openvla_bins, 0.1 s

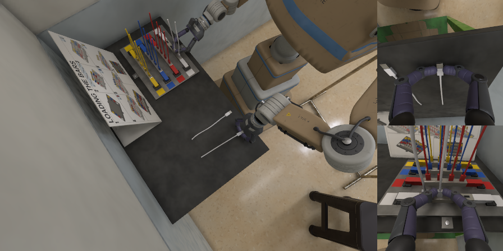R -58 -354 929, -76 59 26, -56 -80 19, 7, tips 0 -12 145, 0 11 146. L 225 34 880, -19 35 92, 51 84 -21, 9, tips 0 13 131, 0 -13 131. Base. Camera 860, 0 -25 -97

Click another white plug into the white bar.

128 128 129 128 128 128 0 128 128 128 128 128 128 128 128 128 128 128 128 0 128 125 126 128 133 125 128 128 128
